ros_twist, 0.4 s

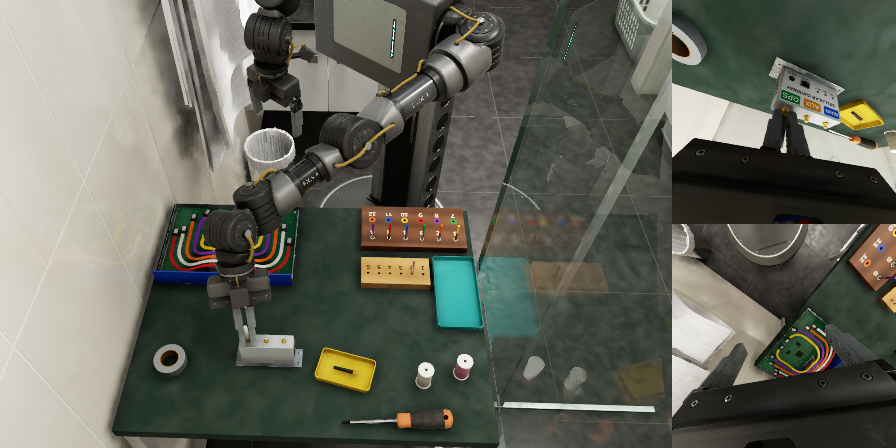R 456 12 236, 0 0 -100, 0 100 0, 110. L 819 277 89, 34 43 -84, -78 62 0, 8. Camera 1112 762 1077, -47 -42 -77, -66 75 0

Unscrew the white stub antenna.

right_twist: {linear: {x: 0.000, y: 0.000, z: 0.000}, angular: {x: 0.00, y: 0.00, z: 0.00}}
right_gripper: {position: 0.110}
left_twist: {linear: {x: 0.000, y: -0.001, z: 0.000}, angular: {x: -0.01, y: 0.01, z: 0.00}}
left_gripper: {position: 0.020}
